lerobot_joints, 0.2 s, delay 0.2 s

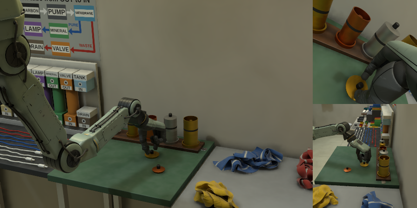R joints -3 18 86 -3 -65 6, 714 46 36, 4 0 -100, 100 -3 4, 13, tips 20 33 148, 21 79 150, 8 52 89, -13 48 79. Torso joints 672. Base. Camera -595 -1107 895, 71 61 -36, 64 -77 -4
{"j1.pos": -3.5, "j2.pos": 18.1, "j3.pos": 86.3, "j4.pos": -3.5, "j5.pos": -65.2, "j6.pos": 5.5, "grip.pos": 12, "thumb_x.pos": 20.0, "thumb_y.pos": 32.9, "thumb_z.pos": 148.3, "index_x.pos": 21.0, "index_y.pos": 78.6, "index_z.pos": 150.2, "middle_x.pos": 8.1, "middle_y.pos": 52.3, "middle_z.pos": 89.3, "ring_x.pos": -13.2, "ring_y.pos": 48.3, "ring_z.pos": 79.4, "t1.pos": 672.1, "forward.pos": 0.0, "left.pos": 0.0, "turn_left.pos": 0.0}

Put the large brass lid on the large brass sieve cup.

{"j1.pos": -3.5, "j2.pos": 18.0, "j3.pos": 85.5, "j4.pos": -3.5, "j5.pos": -64.1, "j6.pos": 5.6, "grip.pos": 5, "thumb_x.pos": 19.6, "thumb_y.pos": 37.2, "thumb_z.pos": 148.3, "index_x.pos": 21.8, "index_y.pos": 70.3, "index_z.pos": 150.3, "middle_x.pos": 8.1, "middle_y.pos": 52.4, "middle_z.pos": 89.2, "ring_x.pos": -13.2, "ring_y.pos": 48.3, "ring_z.pos": 79.5, "t1.pos": 672.1, "forward.pos": 0.1, "left.pos": 0.0, "turn_left.pos": 0.0}
